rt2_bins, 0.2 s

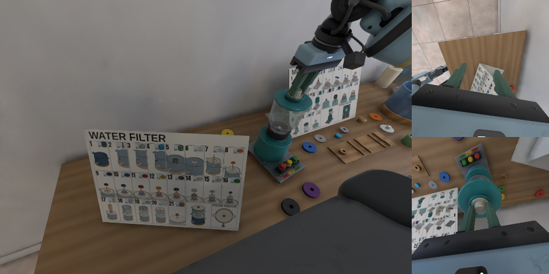R 479 -420 305, 13 1 -99, -1 100 1, 24. L 460 336 329, -1 0 -100, 94 -34 -1, 61. Base. Head -21 48. Camera 191 -27 555, 63 -24 -74, -36 -93 0

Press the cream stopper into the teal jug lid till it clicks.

0 128 128 121 128 128 128 253 128 128 128 128 128 128 112 128 128 128 128 128
